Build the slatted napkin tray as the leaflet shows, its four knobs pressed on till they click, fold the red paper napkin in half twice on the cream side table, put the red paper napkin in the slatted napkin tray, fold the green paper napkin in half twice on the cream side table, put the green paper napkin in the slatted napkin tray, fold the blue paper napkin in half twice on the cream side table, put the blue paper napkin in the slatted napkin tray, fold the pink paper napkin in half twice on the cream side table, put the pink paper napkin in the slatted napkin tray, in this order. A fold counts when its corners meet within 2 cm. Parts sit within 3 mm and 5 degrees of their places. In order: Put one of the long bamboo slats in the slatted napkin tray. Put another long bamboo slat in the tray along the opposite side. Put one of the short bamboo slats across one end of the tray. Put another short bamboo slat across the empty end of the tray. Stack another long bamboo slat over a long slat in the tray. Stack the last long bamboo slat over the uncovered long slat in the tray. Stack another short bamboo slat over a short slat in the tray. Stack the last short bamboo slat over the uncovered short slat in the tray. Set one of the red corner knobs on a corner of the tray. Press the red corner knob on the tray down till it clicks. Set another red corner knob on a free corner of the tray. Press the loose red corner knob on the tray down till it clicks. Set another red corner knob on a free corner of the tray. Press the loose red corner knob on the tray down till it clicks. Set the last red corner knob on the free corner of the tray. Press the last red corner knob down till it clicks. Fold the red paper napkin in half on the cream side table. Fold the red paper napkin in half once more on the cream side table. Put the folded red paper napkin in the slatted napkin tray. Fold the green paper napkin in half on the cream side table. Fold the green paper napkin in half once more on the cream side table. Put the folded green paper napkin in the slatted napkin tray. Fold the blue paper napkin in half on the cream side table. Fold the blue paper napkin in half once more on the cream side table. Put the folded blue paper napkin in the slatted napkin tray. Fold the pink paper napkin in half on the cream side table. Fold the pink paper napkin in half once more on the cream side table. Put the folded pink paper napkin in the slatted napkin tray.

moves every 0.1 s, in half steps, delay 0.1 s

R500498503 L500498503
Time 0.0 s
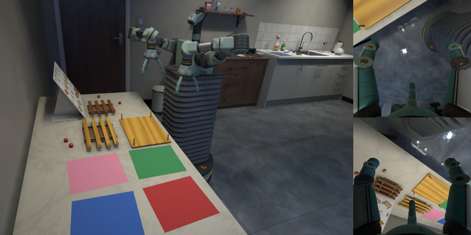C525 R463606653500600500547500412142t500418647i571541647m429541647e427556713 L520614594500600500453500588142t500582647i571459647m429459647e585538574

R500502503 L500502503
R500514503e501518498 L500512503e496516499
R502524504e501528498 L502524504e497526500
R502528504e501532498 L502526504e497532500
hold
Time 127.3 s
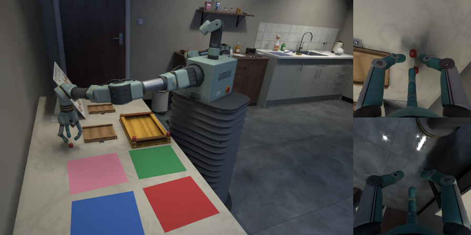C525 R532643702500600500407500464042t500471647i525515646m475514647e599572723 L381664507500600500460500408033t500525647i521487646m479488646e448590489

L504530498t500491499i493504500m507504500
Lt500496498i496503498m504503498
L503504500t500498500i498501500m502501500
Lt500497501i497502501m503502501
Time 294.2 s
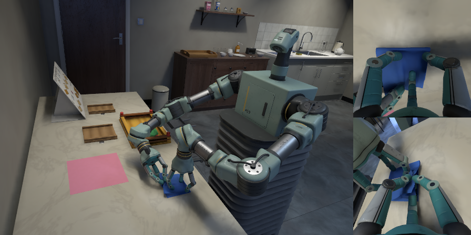C525 R499666448556546431433574494000t500491648i505505648m494505649e508627545 L518670446500600500580500440050t500533647i528484646m471484647e568612396

hold
R502494501t500509496i492493495m509493494 Lt500500499
R502492501t500502497i499497496m502497496
R502490501t500495498i507502498m494502497
R502488501t500492498i509503498m491503498
R498490506t500492499i509505499m491504499 Lt500500501m501499500
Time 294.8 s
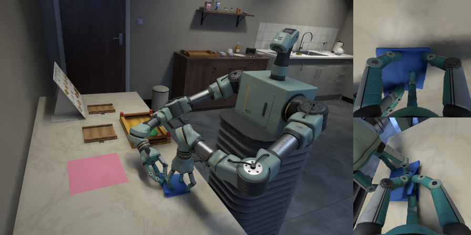C525 R499665448556546431433574494008t500487646i510506646m490506646e508626545 L518670446500600500580500440050t500533646i528484646m471484647e568612396

R491492518t500496500i505503500m495503500
R481496536i502501501m498501501
R469496552 Li501499501
R461494563e499500522
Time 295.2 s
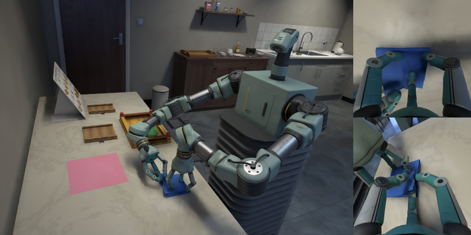C525 R496665452556546431432574494018t500483646i515509647m485508647e507626548 L518670446500600500580500440050t500533647i528484646m472483647e568612396

R456488570e498498523
R463464567500500503500t500491501i508504500m493504500e492486534
R473426560501500508500t500483501i515509500m486509500e483464550 Lm500499500
R498410550501498523500t500485500e484456573 L503490500
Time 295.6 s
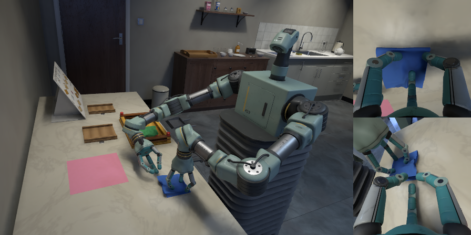C525 R489658464554547430431572494039t500471647i524514647m477513647e506624555 L518670446500600500580500440049t500533647i528484647m472483647e568612396

R528430546503494542500i509505500e495466588 L503472500
R558464543505492561500 L501454498500504500500t500505499i505496500m495497499
R577486544506488576500 L497442500500520500500i504497500m495498500e487470500
R588496545507486585500 L492446501500540500500i503499499e486476505
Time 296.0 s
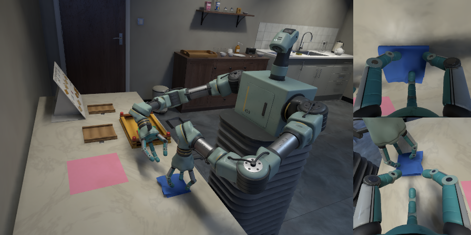C525 R495652471541563434414550493051t500466647i529517647m471517647e506619571 L518664446500600500579500438057t500537646i532481647m469481646e567608395

R593500546506480589500 L488460503500562500500t500501500e488496513
R596502546506472589500 L485476504500574500500e489510519
R591502545503462584500 L482488504500582500500
R585502543497450578500 L481494506500586500500t500506500i505497500m495497500
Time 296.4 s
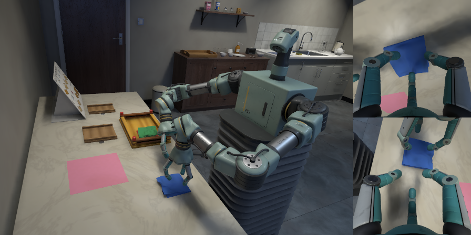C525 R509653479514579440402503481052t500466647i529517647m471517647e509616583 L515659446500600500550500413059t500538646i533481646m467481646e565608398

R574504537490440567500 L481494506500588500500t500508500i507496500m493496500
R565504536483432560500 L480496503500584500500m494497500
R558504533480426555500 L480506503500574500500
R555504530476424552500 L480520500500558500500e499544529
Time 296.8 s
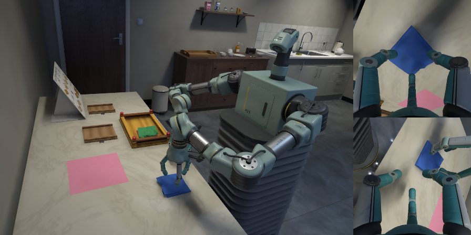C525 R520654485506578437420466450052t500466647i529517647m471517647e514619591 L512659447500600500504500400074t500545646i539478646m461478646e563611401

R553504529475424551500 L481540496499536502500e503552530
R553504529472426551500 L480552493
R553504529471428553500 L483552490
R551504528470430555500 L486540492
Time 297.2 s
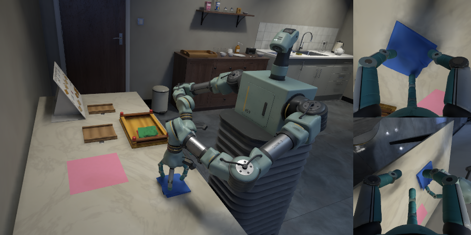C525 R529655490513570430460439431052t500466647i529517647m471517647e521620600 L508667446500600499488499401074t500545646i539478646m461477646e564619406

R550504527468434553500 L492522494502500501500
R545504526469440552500 L500508497502498501500
R537502520473454543500 L508502499502490501500
R529502514481466533500 L519500501500478500500
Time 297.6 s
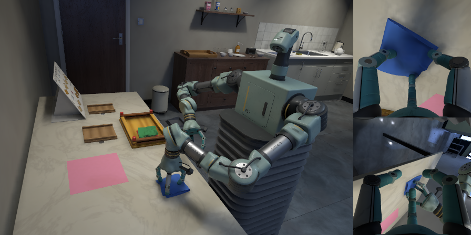C525 R536656494519562424504422437052t500466647i529517647m471517647e527619609 L507670446500600500489500401074t500545646i539478646m461477646e565621406

R517500507 L530500503500462500500
L542500504500448500500
L551500505500436500500i501499501
L557500507498428499500e517492470
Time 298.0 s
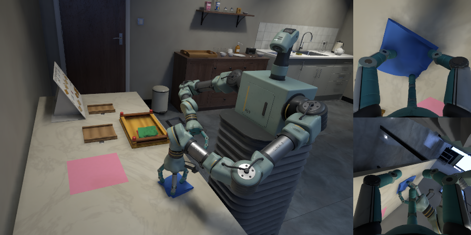C525 R538656495520560423515420442052t500466647i529517647m471517647e528618610 L512670446499600500515500401074t500545646i539478646m461477646e567620402

L562500511498426499500e517494473
L563500512500424500500
L565500513500426500500
L565500513500424500500
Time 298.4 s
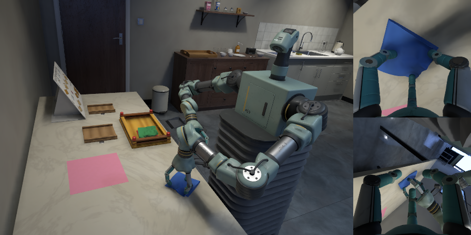C525 R538656495520560423515420442052t500466647i529517647m471517647e528618610 L521670448499600500554500416074t500545646i538478646m460477646e570618397

L564500515501426498500i503499501
L565500516501424498500i503499501
L564500518501426498500e509488484
L566500519498426499500e507490488
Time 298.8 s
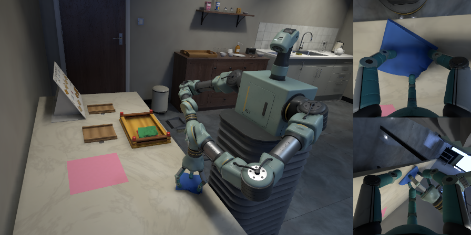C525 R538656495520560423515420442052t500466647i529517647m471517647e528618610 L531670451499600500584501445075t500545646i539477647m460477646e572615393

L563500519498430499500e503486490
L559500518498434499500i503500500e500486493
L548500516501448498500
R505498494 L536500512501462498500
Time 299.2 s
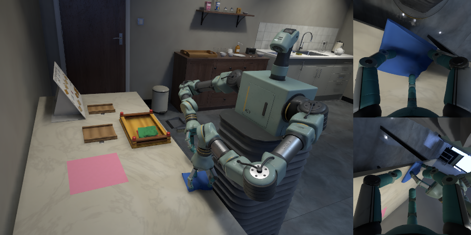C525 R538656495520560423515420442052t500466647i529517647m471517647e528618610 L540670454499600500598500479076t500545646i540476647m461477646e572613392

R511504478 L521500505500478500500
R521510458 L510496503i501501500
R531522431500504500500 L507482498
R537534416502510501500 L507464490500502497500t500495500i497503500m504503500
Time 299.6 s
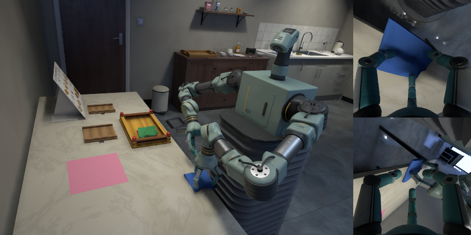C525 R541659488520560423515420441052t500466647i529517647m471517647e527624605 L543669455499600500599500489076t500545646i541477647m461477646e572612391

R532550419502522501500e524616421 L510446470498510499500t500488500i490506500m510506500
R522560439502532501500 L513440442500522500500i489505500m510506500
R511556466500534500500 L519448410500536500500t500499500i498500500m501501500e563472435
R506544482499530502500 L523460388500546500500t500496499i494503498m506503498e587486425
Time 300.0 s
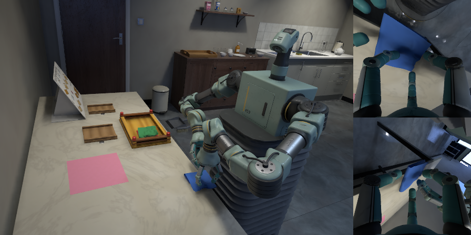C525 R544667478509561421506421439052t500466647i529517647m471517647e533642594 L544661447500600500598500479056t500535646i532481647m469482647e576604385

R502524491 L525472379500548500500t500498500i496502500m502501500e601498428
L522478382500546500500t500497500i495503499m504502499e598500438
L519482404500538500500t500496499i494504499m506503499
L514486431498528499500t500501500i501500500m499500500
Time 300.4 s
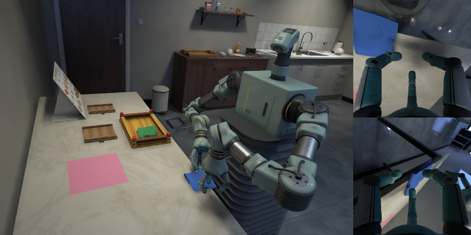C525 R544670477502560420502420440052t500466647i529517647m471517647e537646593 L548657428500600500589500455048t500533646i528484646m473484645e592604374

L509492462498518499500t500498500i497502500m503502500
Lt500501501i502499501m497499501
Li501499501
R502498501
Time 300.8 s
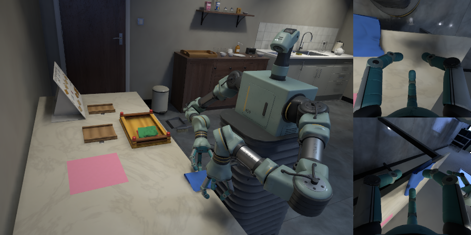C525 R544670477502560420502420440052t500466647i529517647m471517647e537646593 L549656423500600500585500448048t500533646i528484646m472484646e596603372

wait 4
R500498503 L500496503
hold
hold
hold
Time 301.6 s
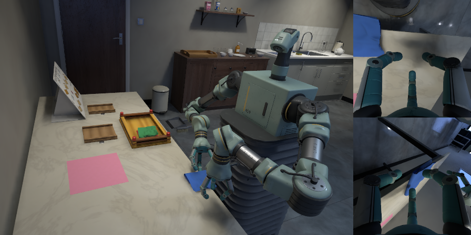C525 R544670477502560420502420440052t500466647i529517647m471517647e537646593 L549656423500600499585499448050t500533646i528484647m471484646e595603372

R501498498 L502498501
R503498485
R507498470
R514498458
R518498456t500504500i496498500m504497500
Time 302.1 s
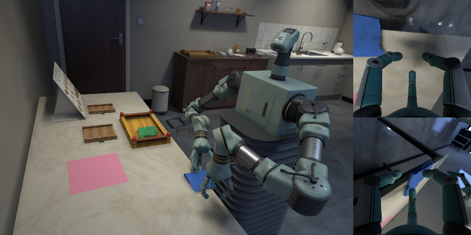C525 R544670475503560420502420440052t500466647i529517647m471517647e537648589 L548656423500600499585499448050t500533646i528484647m471484646e595603372

R517498467t500505500i495497500m505497500
R511498481t500505500m505497500
R508496493t500505500i495497500m505497500
Rt500505500i495497500m505497500
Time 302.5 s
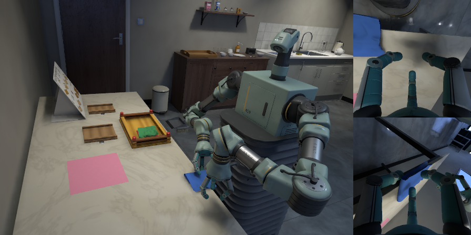C525 R546671469503561420502420440041t500471647i525514647m476514647e537651584 L549656423500600500585499448050t500533646i528484647m471484646e595603372

R506496499t500505500i495497500m505497500
R504496498t500505500i495497500m505497500
R504496498t500505500i495497500m505497500
R504496498t500505500i495497500m505497500
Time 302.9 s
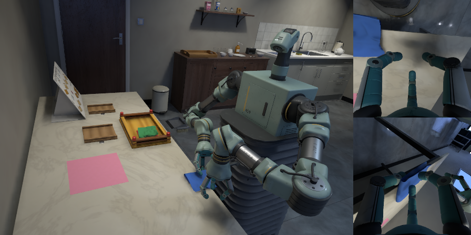C525 R547670469502561420502420440028t500478647i519511647m481511647e537652583 L548656423500600499585499448050t500533646i528484647m471484646e595603372

R504496501t500505500i495497499m505497499
R503496502t500505500i495497499m506497499
R502496504t500505500i495497500m505497500
R501496506t500505500m504497500
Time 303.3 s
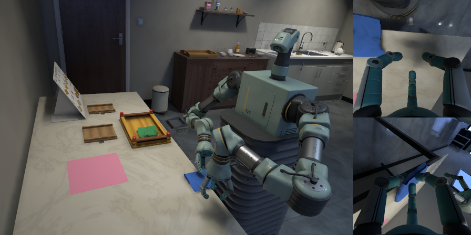C525 R547670469502560420502420440015t500484647i513508646m488508647e538652583 L548656423500600499585499448050t500533646i528484647m471484646e595603372

R501496506t500505500i496498500m504497500
R498496506t500505500i495497500m505497500
Rt500505500m505497500
R498496506t500505500i495497500m505497500
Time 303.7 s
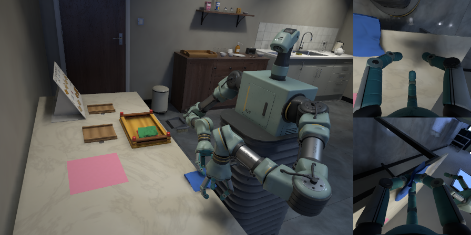C525 R547670469503560420502420440004t500490647i509505647m492505647e537651584 L549656423500600499585499448050t500533646i528484647m471484646e595603372

Rt500506499i495497499m506496499
R499496504t500503499i494496499m507495498
Ri494496499m505496498
R500498503t500504498
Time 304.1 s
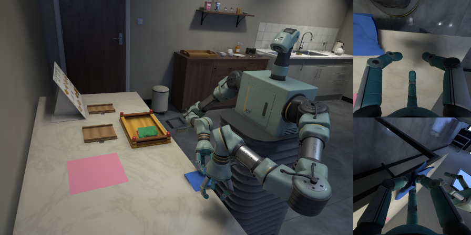C525 R546670470502560420502420440001t500490648i506504648m494505649e537651584 L548656423500600499585499448050t500533646i528484647m471484646e595603372

Rt500509496i493495495m509494494
Rt500511495i491494493m512492493
hold
Rt500511495
R497486500500498500500
R490464500500492500500
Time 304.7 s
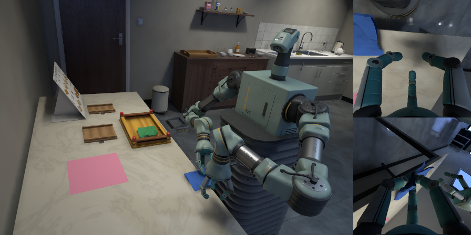C525 R546669470503561420502420440000t500490648i505504648m494505649e537651585 L549656423500600499585499448050t500533646i528484647m471484646e595603372

R477438501500488500500
R464418501500486500500
R448408506501488498500
R432402514503494500500
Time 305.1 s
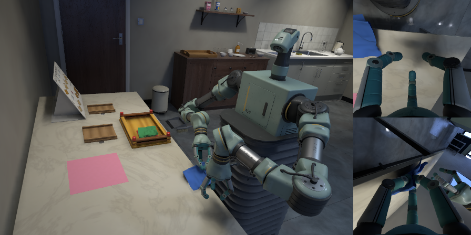C525 R541658470508561421506420440000t500490648i505504648m494505649e526641584 L548656423500600499585499448050t500533646i528484647m471484646e595603372

R415400524503502500500
R401400533504508501500
R392410549504512501500
R390422568507512500500
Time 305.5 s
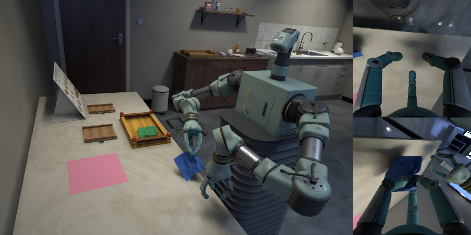C525 R526643475506563422505422438000t500490648i505504648m494505649e516624588 L548656423500600499585499448050t500533646i528484647m471484646e595603372

R392444592507510500500
R400464615510506500500e529422599
R406480630510504500500e546430603
R413492637512502501500
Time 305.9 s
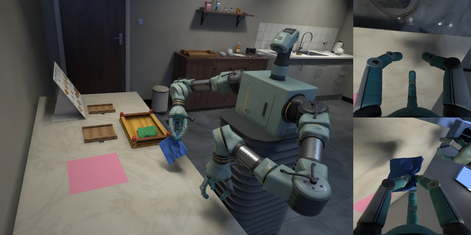C525 R506636495502567426502426433000t500490648i505504648m494505649e519610604 L548656423500600499585499448050t500533646i528484647m471484646e595603372

R415496641512500501500
R415498641512500501500
R415498641512500501500
R417498640512500501500
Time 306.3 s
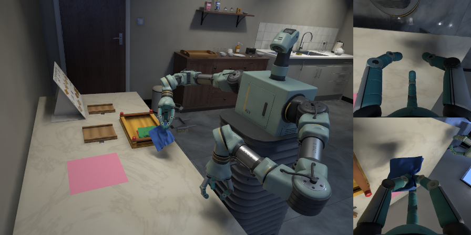C525 R494636516502571430502430429000t500490648i505504648m494505649e528599618 L548656423500600499585499448050t500533646i528484647m471484646e595603372

R417498640514500501500
R417496640514500501500
R417498640514500501500
R417498640512500501500
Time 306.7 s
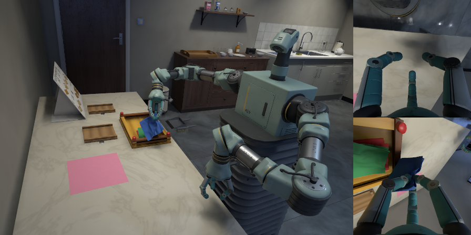C525 R479636539502576435502435424000t500490648i505504648m494505649e533594623 L548656423500600499585499448050t500533646i528484647m471484646e595603372

R425508631512500501500
R436522617513500502500
R451542596514500501500
R465560578516500502500
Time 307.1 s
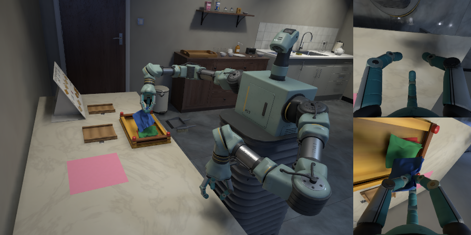C525 R468639560502580440502440420000t500490648i505504648m494505649e532594622 L548656423500600499585499448050t500533646i528484647m471484646e595603372

R474570565517500500500
R484568558517500500500
R491560556517500500500
R500550554517500500500
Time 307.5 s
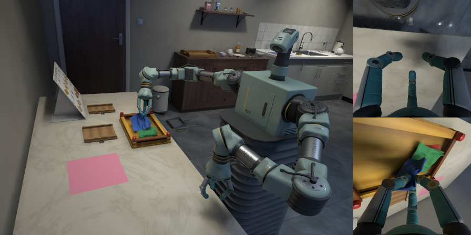C525 R464651571502585448502448415000t500490648i505504648m494505649e531597621 L548656423500600499585499448050t500533646i528484647m471484646e595603372

R504544555516500502500
R505538554516500502500
R506538552516500502500
R506534549516500502500
